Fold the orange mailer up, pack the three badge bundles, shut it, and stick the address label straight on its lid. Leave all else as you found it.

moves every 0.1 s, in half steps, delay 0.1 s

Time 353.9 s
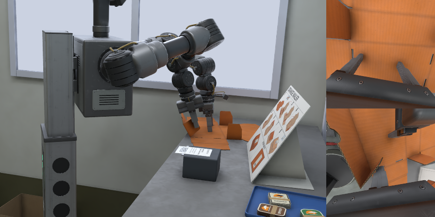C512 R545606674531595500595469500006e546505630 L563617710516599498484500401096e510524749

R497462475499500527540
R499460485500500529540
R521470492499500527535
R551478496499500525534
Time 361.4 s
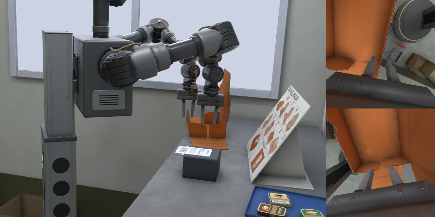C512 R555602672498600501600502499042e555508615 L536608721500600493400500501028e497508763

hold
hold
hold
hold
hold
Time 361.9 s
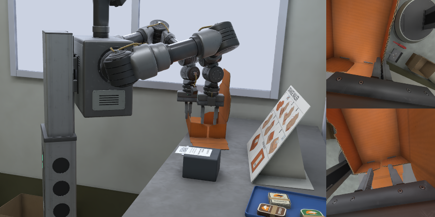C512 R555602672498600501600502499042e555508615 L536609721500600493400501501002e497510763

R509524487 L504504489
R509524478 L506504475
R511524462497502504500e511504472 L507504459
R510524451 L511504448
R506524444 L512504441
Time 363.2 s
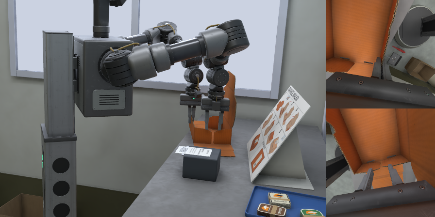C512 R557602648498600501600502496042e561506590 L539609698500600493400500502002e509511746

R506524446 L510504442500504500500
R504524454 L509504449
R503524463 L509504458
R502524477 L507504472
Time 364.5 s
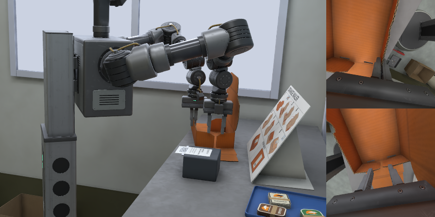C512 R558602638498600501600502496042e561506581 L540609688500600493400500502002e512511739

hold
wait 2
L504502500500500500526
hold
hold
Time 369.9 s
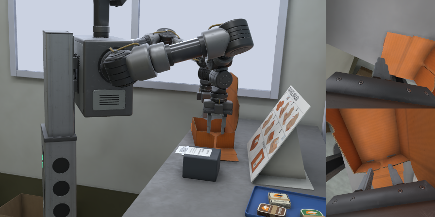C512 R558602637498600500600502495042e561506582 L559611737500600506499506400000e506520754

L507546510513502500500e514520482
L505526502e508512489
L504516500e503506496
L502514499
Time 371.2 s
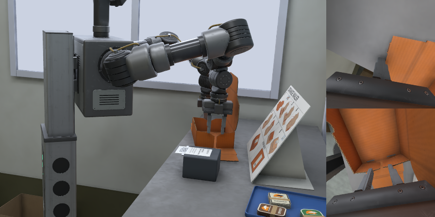C512 R558602637498600501600502495042e561506582 L559618737501599512499512401000e509524751

L501504488
L501504488
L502502490
L502500490
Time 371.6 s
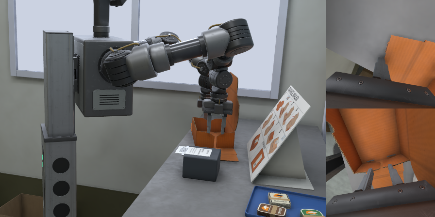C512 R558602637498600500600502495042e561506582 L559618736501599512500512401000e509523751

L502492490
L502484490
L502474486494500501500
L502466481487502502500
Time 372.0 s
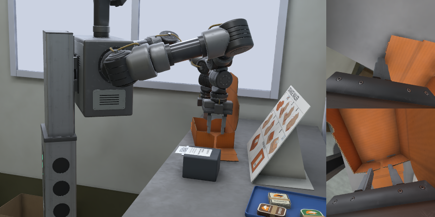C512 R558602637498600500600502495042e561506582 L559615736500599512500512401000e509522751

L502458472480502501500
L504456467478504500500
L504458454476506500500
L504468443474506501520
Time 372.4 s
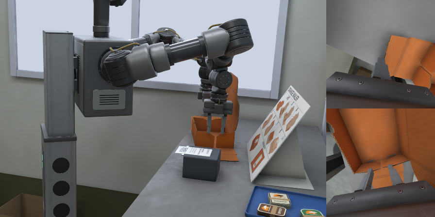C512 R558602637498600500600502495042e561506582 L559607733501600501499501400000e506518754

L505488436470504501500
L505508440467502500500
L504520458474502501500
hold
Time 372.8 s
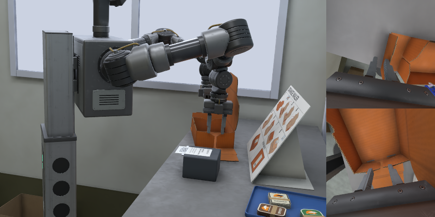C512 R558602637498600501600502495042e561506582 L559605721500598481496481402020e505520757

hold
hold
hold
hold
L501522502494496501500
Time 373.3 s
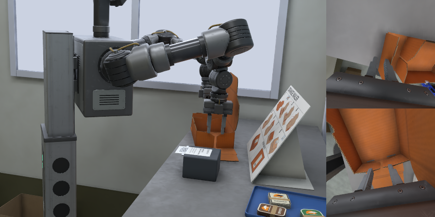C512 R558602637498600501600502495042e561506582 L559605721500598479496479402020e504521758

L497542504489494501500e490526520
L498554505e495536513
L502546504496498502500e501530506
L503518496e502510499
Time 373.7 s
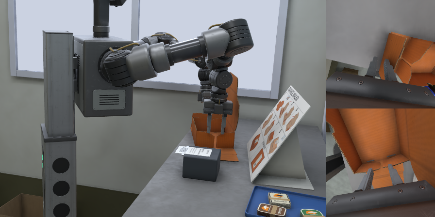C512 R558602637498600500600502495042e561505582 L558612722500597475499475403020e503526760

L504490489503500501500
L504468480504502500500
L503460474504504498504
L504458467504508498500
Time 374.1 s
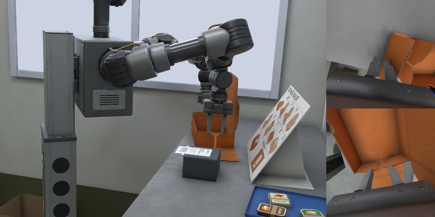C512 R558602637498600500600502495042e561506582 L558609720500597476499476403019e504523759

L505458460504508498514
L505458449504508498500
L506464442504506500518
L506476437504504500500
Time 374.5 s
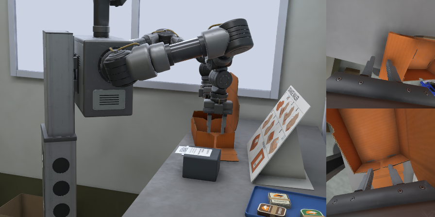C512 R558602637498600500600502495042e561506582 L559601713500598478495478402033e505519755

L504490434504502500513
L504506434
L503520437504500498493e522504458
L502534453508498494500
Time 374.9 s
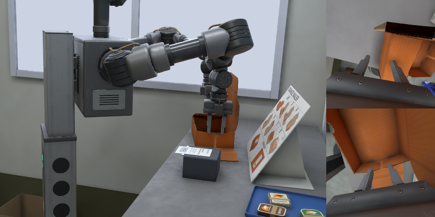C512 R558602637498600501600502495042e561506582 L559599699500598482493482402060e511517746

L501542471514494487487
L504544489515492475500
L507538501513492467491
L507530506510494464500
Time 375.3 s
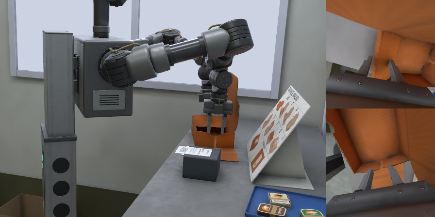C512 R558602637498600501600502495042e561506582 L559606693513599490495491401040e512520745

L507524506509494463490
L507520506506496462491
L507516506504496463490
L507516510505496469491
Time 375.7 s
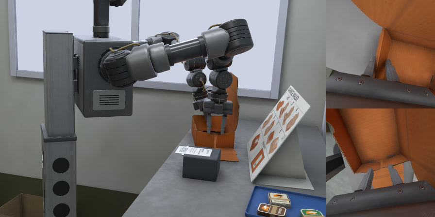C512 R558602637498600501600502495042e561506582 L559609694536593496497497400029e510523748

L508516512506496475480
L507518514504498485500e500514504
L507520514502498495490e498510505
L505522511500500500492e498508505
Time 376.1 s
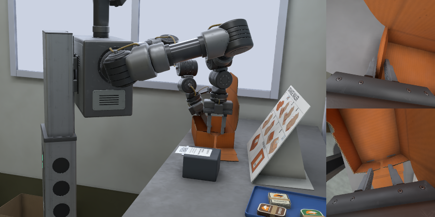C512 R558602637498600501600502495042e561506582 L560611696554584500499500400013e509527751

L506524508e500516504
L504520509
L505520506
L505524506
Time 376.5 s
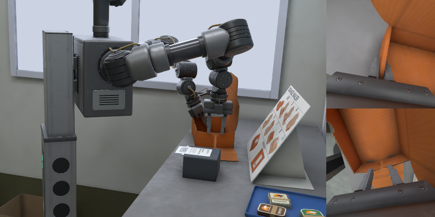C512 R558602637498600501600502495042e561506582 L560613696554584499499499400010e509528751

L504526505502500504497
L504530505
L504534505
L504538505
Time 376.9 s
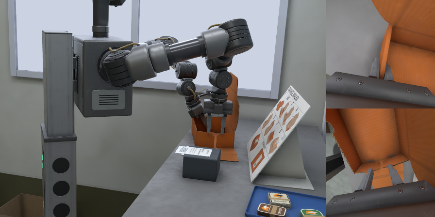C512 R558602637499600501600501495042e561506582 L560614697554584500499500400009e509529751

L504540505
L504540505
hold
hold
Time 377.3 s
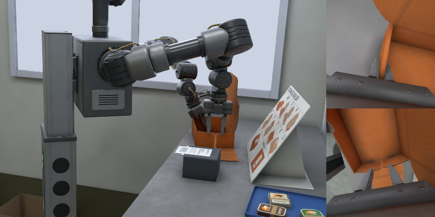C512 R558602637499600501600501495042e561506582 L560614697554584500500500400009e509529751

hold
hold
hold
L505536506
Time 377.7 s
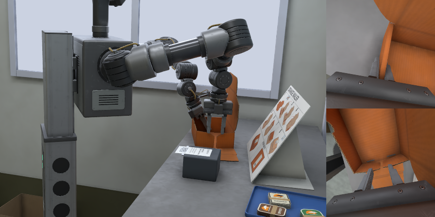C512 R558602637498600501600502495042e561506582 L560615697553585500500500400009e510529751

L505540506
hold
hold
hold
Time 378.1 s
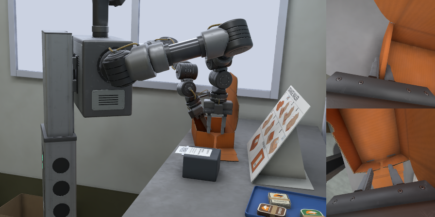C512 R558602637498600501600502495043e561506582 L560615697553585500500500400009e509530751

hold
hold
L507540506
L507542506
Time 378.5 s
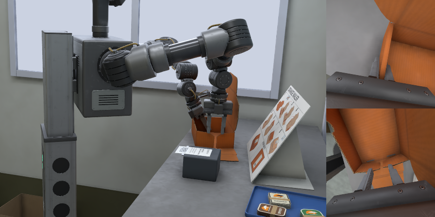C512 R558602637498600501600502495043e561506582 L560615697553585500500500400009e509530751

L507544506
L507546506
hold
hold
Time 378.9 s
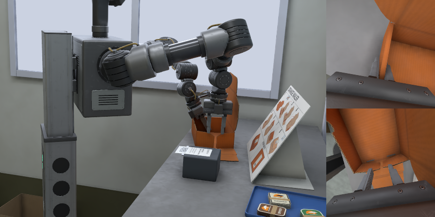C512 R558602637499600501600501495043e561506582 L560615697552585500500500400009e509530751

L507546506
hold
hold
L506534504501500497512
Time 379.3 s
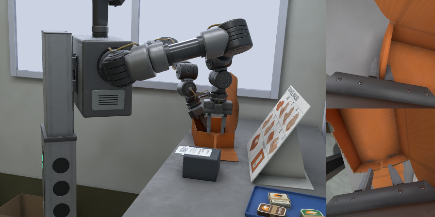C512 R558602637499600501600501495043e561506582 L560615697552585500500500400009e510530751

L506520499501500497527
L505508497
L506496495e502494495
L506496495e502492495
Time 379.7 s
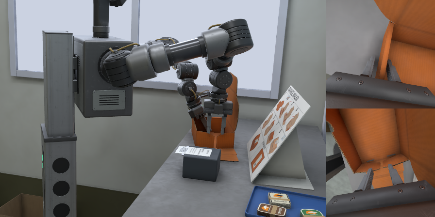C512 R558602637498600500600502495042e561506582 L560615697551586500499500400036e510529750

L507496497499500498505
L503482501493504519500
L497462504486510540504
L493444503480514551500
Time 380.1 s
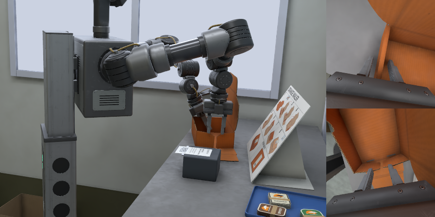C512 R558602637498600500600502495042e561506582 L559611696541591495497496400045e509525752

L489438505479516554505
L488430508476518551500e491452500
L488426508472518549500
L494450505480512532500
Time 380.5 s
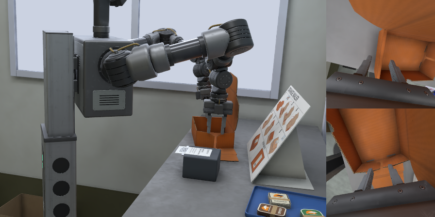C512 R558602637498600500600502495042e561506582 L557597697506597477490477403050e507516752

L500480500
hold
hold
hold
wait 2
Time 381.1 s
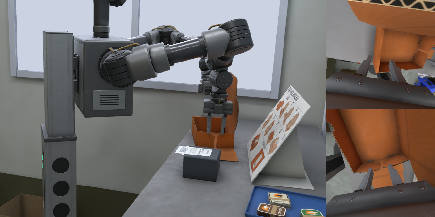C512 R558602637498600500600502495042e561506582 L556594697500596473489473404050e507515752

L505504502
L507506501
hold
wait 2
R502494495499500503507 L494486525
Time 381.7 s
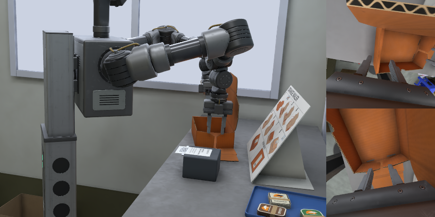C512 R558602637498600500600502495042e561506582 L557594697500596473489473404050e507515751

R497466493501502502500 L486470551
R474448501509518505500 L480458565
R444442513516534510500 L475458563
R426446517521544512500 L474456561
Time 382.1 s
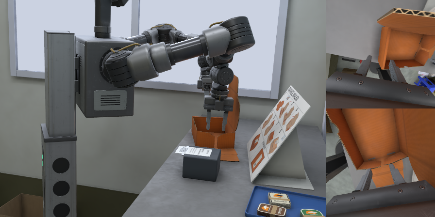C512 R555595637495600504599505488049e559502576 L554588707500596473489473404050e500510759

R427452519521546512500e491486453 L478462557
R430452520521546512500e489484459 L489478536
R434454520519544513500e489486463 L494494516
R457470512513528509500e494494474
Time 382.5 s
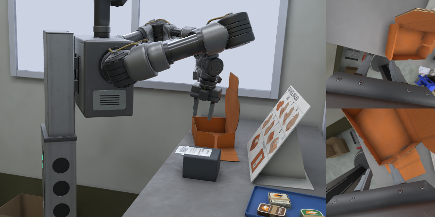C512 R540585641492597521590516459049e557499567 L550582716500596472489473404050e495507764

R482488504507512506500e497498488
Re500502496
hold
hold
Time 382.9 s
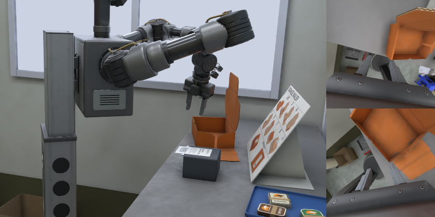C512 R536582642491596526585521452049e557498566 L550582716500596473489473404050e495507764

L500500500
hold
R496498497
R496498497
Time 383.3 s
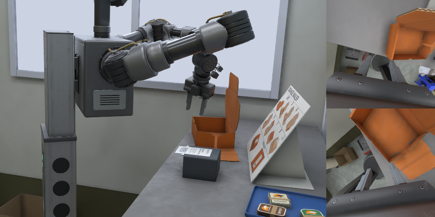C512 R536582642491596526585521452049e557498565 L550582716500596473489473404050e496507764

hold
hold
B498500498
B489500491
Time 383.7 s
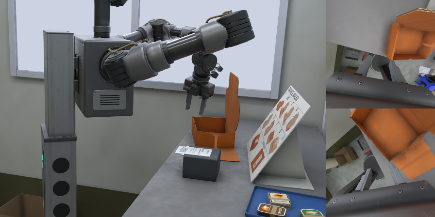C512 R536582642491596526585521452049e556498565 L550582716500596473489473404050e496507764

B474500478
R493498494 L495496494 B460501466
B449502456
B442503451
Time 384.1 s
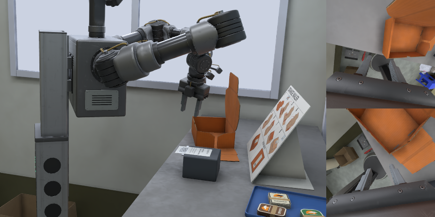C512 R525582631492596526581522446049e535498550 L545583705498596472482472405050e492507753

R496498497 B442503452
B450502459
B460501469
B475501481
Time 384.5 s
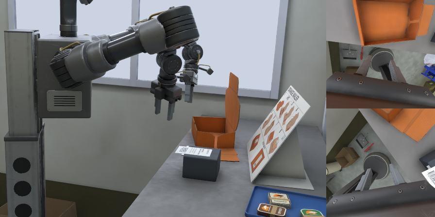C512 R501581612496596528574521436049e503498532 L530582682495596473470473408050e486507739

hold
R506502504 L506504504
hold
hold
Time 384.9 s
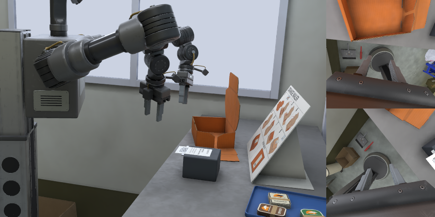C512 R497582610497596528572521434049e500498531 L528582679494596473468473409050e485507738

hold
hold
hold
hold
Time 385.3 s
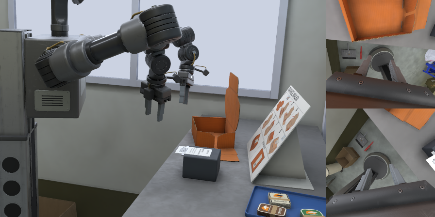C512 R496581610497596528572521434049e500498531 L527582679494596473468473409050e485507738

hold
hold
R538506495499514503492 L537498522504488489500
R580512491495526504484 L578500543507476481500
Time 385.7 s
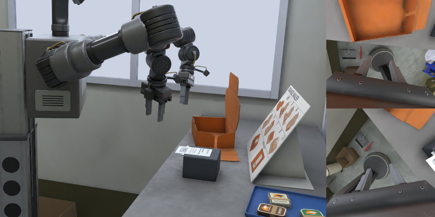C512 R497582610497596527572521434049e500499531 L528582680495596473468473409050e485507738

R603516489494534507500 L599506555509470476500
R606516490494534507476 L596512552509472478500
R602518487496536506500e511514515 L576518544508476480500
R600514488495534504492e513510523 L555526531507482486500
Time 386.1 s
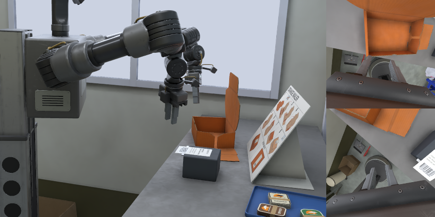C512 R517585607498597525554522419025e503503533 L547583690514597480483482403050e486509737

R600514488495536504500e515510533 L537532522506488488500
R601516489494534505492 L530536517505490491500
R603516489494536505500 L525538515504492494500
R603516489494534505492 L522534514502492495500
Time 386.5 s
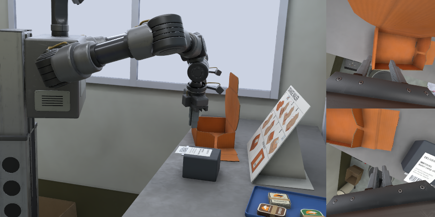C512 R538588605499598522532521408007e506505540 L554590694522596485491487401050e488514736

R600516488495536504500 L512522507
R594514488495532504500 L504508503501498497500
R561508493496522502500
R526502499 L500498500
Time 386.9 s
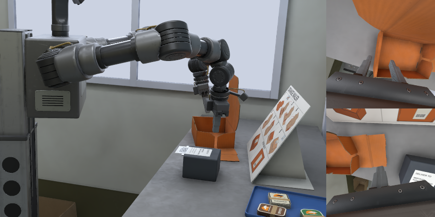C512 R557591602499598519509519402000e510510551 L557594696524596486493488401050e488516736

hold
hold
hold
hold
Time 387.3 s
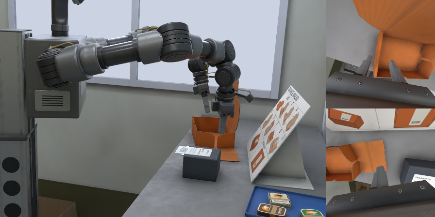C512 R558591602500598518507518402000e510510552 L556593696524596486493488401050e488516736

hold
R501500502 L496498500
L496496500e498492501
R500500500 Le499490498
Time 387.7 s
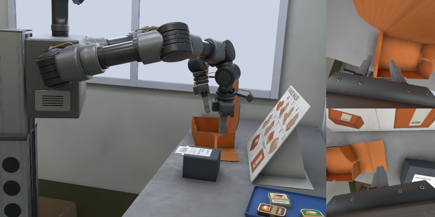C512 R559591603500598518507518402000e510510552 L556593696524596486493488401050e488515737

hold
hold
hold
R500536482494502501500e504510503 L504530500505498491496
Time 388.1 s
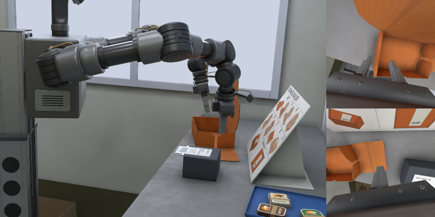C512 R559591602500598518507518402000e510510552 L556593696524596486493488401050e488515736

R499572465485504501500 L512560501508494480488
R498590468474508501500 L514576502512492474500
R501580484467510500500 L514570502510492471487
R500574496464508499500 L511562504511492468500
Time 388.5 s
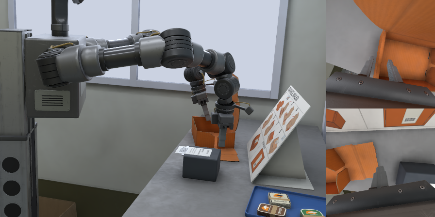C512 R559607597500600503502503400000e513516559 L559606696539592494496496400026e488523739

R498568501471504499500 L507550506509492467482
R498550501482502500500 L503534505505494478500
R499530498 L501520506
R501516497 L498520505
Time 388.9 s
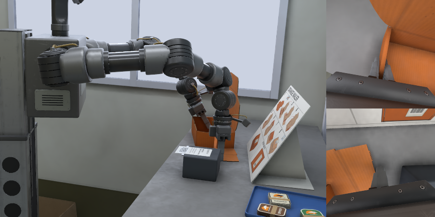C512 R558617597500599489500489401000e514524570 L560612696554584500500500400010e487529741

R502514499
L498518505501500502500
hold
hold
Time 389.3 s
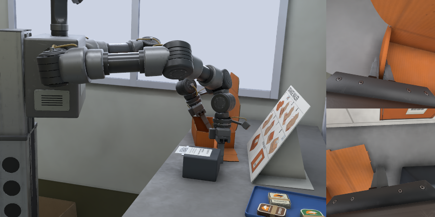C512 R558618596500599489500489401000e514525569 L560612696554584500500500400009e487529741

R502504508
R502504513
R500504518
R501504520
R501504521500500500500
